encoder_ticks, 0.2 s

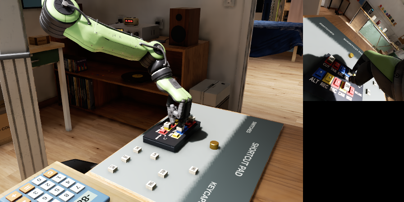R joints -17 40 85 -61 74, 317 -519 68, -11 -7 -99, 46 -89 1, 3, tips 15 33 124, 16 58 125, 6 43 74, -10 40 66. Torso joints 817. Base. Camera -91 -1170 445, 41 83 -37, 90 -44 0
1855,2502,3018,1353,2894,3,15,33,124,16,58,125,6,43,74,-10,40,66,817,0,0,2048

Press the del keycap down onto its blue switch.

1864,2492,2990,1370,2883,5,15,33,124,15,62,126,6,43,74,-10,40,66,816,0,0,2048
